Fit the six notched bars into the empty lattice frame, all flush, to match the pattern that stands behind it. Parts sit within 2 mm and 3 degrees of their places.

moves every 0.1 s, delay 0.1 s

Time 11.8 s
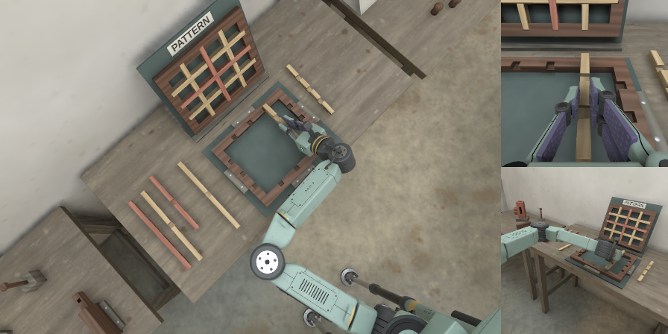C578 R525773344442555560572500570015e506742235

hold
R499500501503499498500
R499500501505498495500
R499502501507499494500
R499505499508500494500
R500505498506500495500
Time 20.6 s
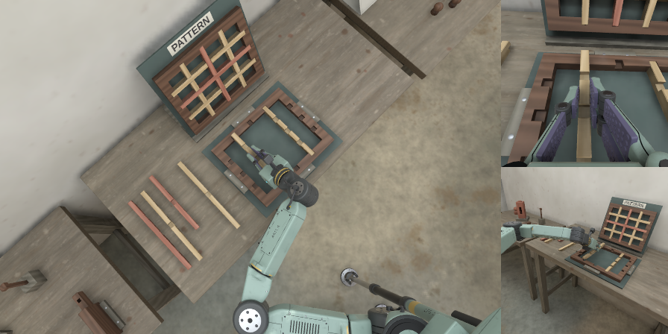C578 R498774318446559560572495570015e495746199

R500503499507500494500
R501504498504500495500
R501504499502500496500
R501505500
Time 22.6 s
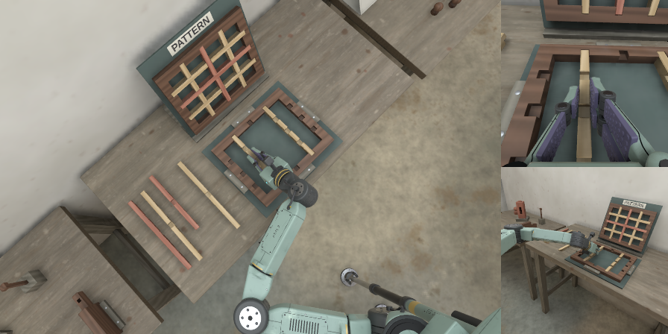C578 R498780318445560558571498570017e496749200

hold
R500496500500500500503
R500484500e498488500
R495473497500500500513
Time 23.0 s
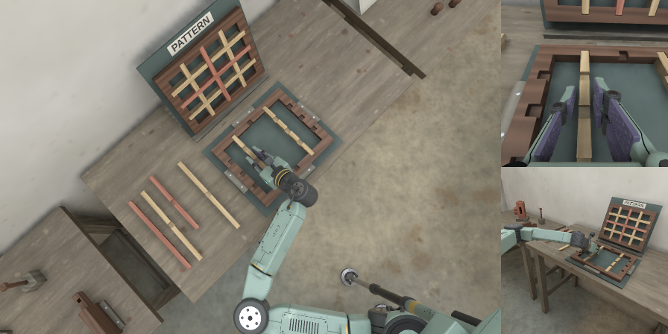C578 R498779318445560558571498570025e496749200

R481469488
R466474479499500500500
R457484473499501500500
R453492470
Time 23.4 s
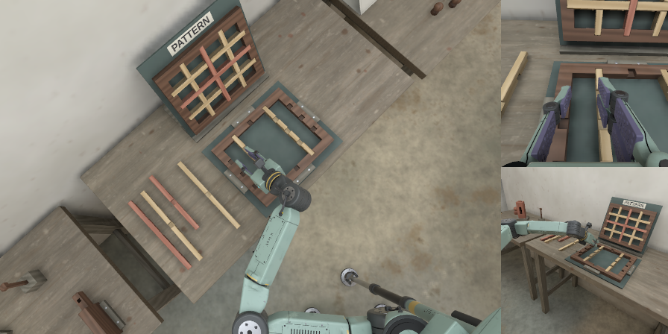C578 R489767312445560558572499570038e495742193

R453497469500501500500e504499459
R451500468e506498460
R453502469499501501500
R456504471
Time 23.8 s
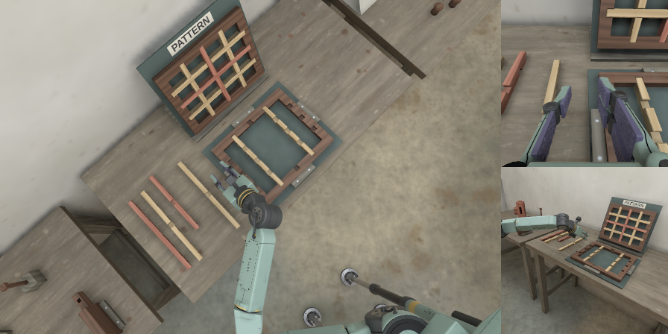C578 R469766299445560558572499569038e496741176

R465507478
R478508486
R489505493
hold
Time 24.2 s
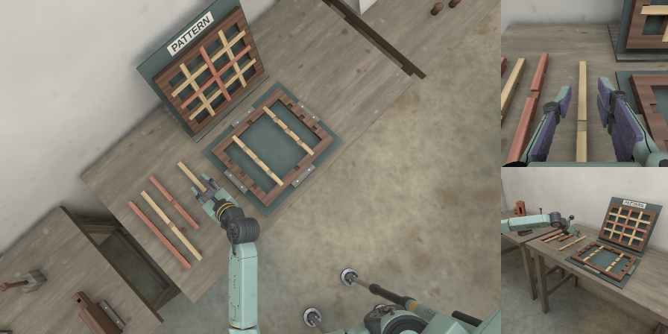C578 R455769291445560558573500568038e498743167

hold
R501509500500500500490
R501518500
R500523500
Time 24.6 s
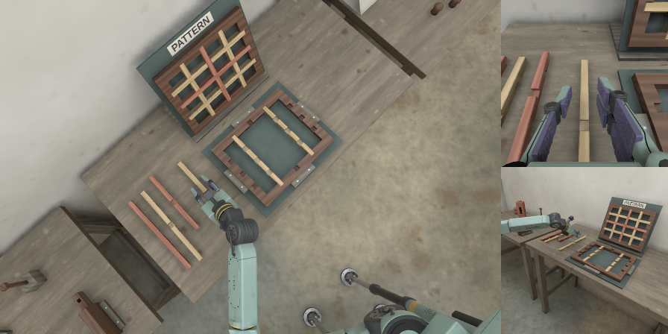C578 R455771291445560558573500568034e498744166

R500523500
R500520500
R500515500e501507499
R500508500e500502500
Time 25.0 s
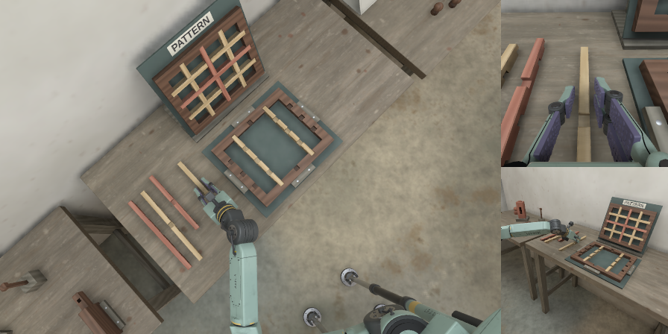C578 R455780291445560558573500568028e499750166

Re500500499
hold
R500500500500500500472
hold
hold
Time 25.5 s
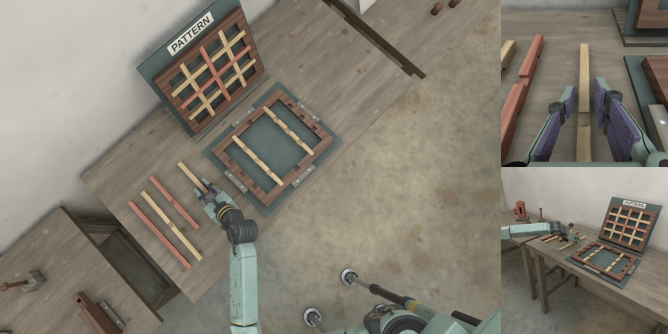C578 R455781291445560558573500568026e499751166

hold
hold
hold
hold
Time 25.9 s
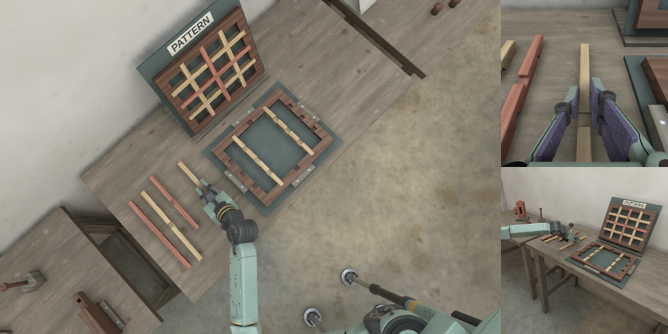C578 R455781291445560558573500568015e499751166

hold
hold
hold
R500488500
R502476500500502500500
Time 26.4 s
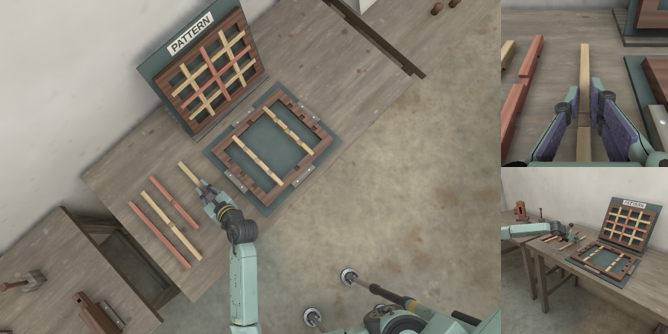C578 R455781291445560558573500568015e499751166

R509472504500508500500
R518478509500514500500
R525485512500518500500
R529491513500518500500
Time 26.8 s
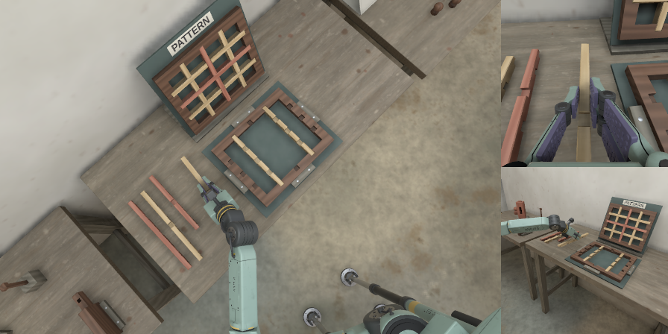C578 R459772293452560564580500560015e499745164

R530494514500519500500e500490497
R531496515500519500500
R531498515500519499500
R532499515500519499500
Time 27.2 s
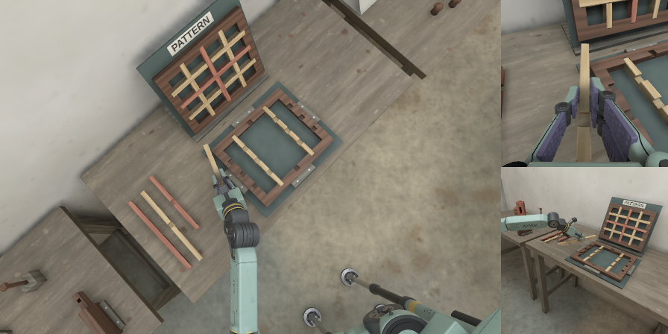C578 R472769298470560574593501537015e499741163

R532499514500518500500
R532500514500518500500
R532500514500519500500
R531500514500519500500
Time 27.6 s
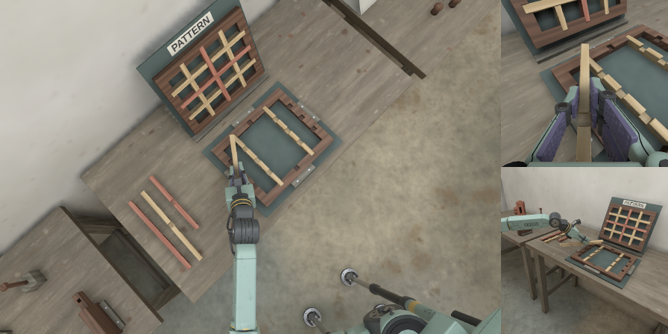C578 R485768304491560579599500511015e498740166

R532500514500519500500
R532500514500518499500
R531500514500518499500
R531500514500519500500
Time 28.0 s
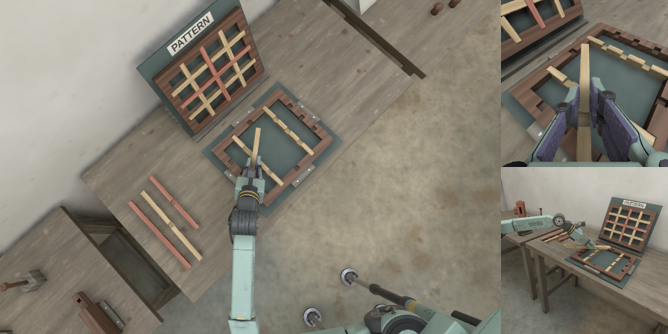C578 R499768310513560579599500484015e497744172

R531501514500519500500
R532501513500519500500
R532502513500518500500
R531502513500518500500
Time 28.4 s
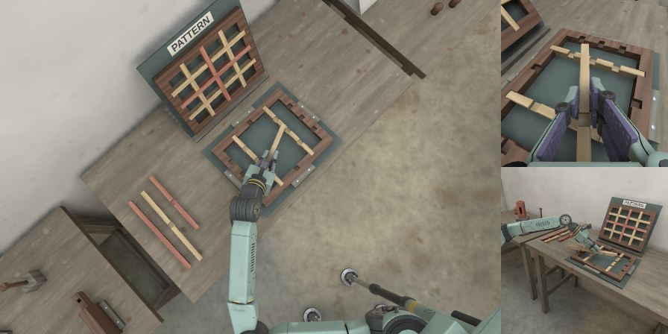C578 R512769316534560572590500457015e496748183

R531504513500518500500
R529506512500517500500
R522509510500514500500
R514510506500510500500
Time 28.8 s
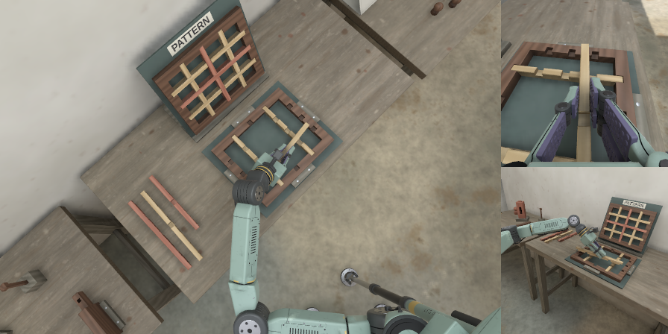C578 R525770321551560561577500436015e496752195

R506507503500505500500
hold
R500500500
hold
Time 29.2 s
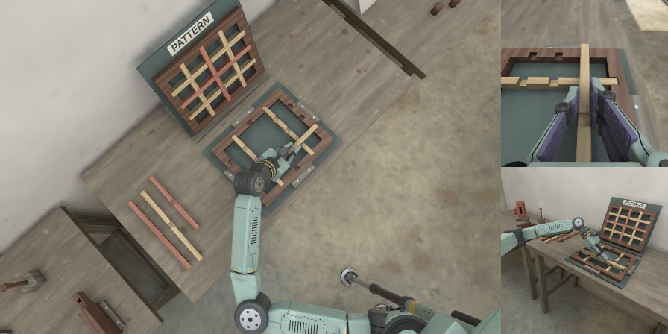C578 R529773323557560556570500429015e497754200

R500500500499500499500
R499502500496500495500
R499504501493500490500
R499505501492500490500
R498504499494500494500
